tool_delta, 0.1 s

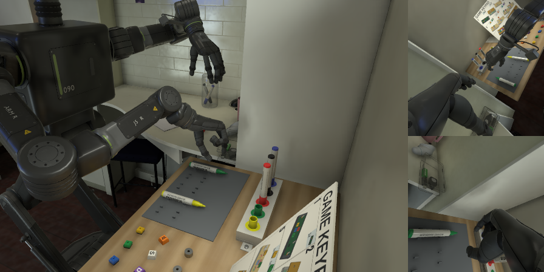R 39 419 726, 30 94 -15, 84 -19 52, 22, tips 15 21 125, 15 72 125, 6 44 74, -10 41 66, -21 39 60. L -4 247 935, 0 100 -1, -60 1 80, 96, tips 15 12 123, 21 -106 124, 4 -106 125, -13 -107 122, -28 -104 102. Base. Camera 513, 0 45 89, 100 -1 0

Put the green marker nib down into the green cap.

R545491514493483469501t500500500i499501501m500500500r500500500l500500500 L500500500 B500500500
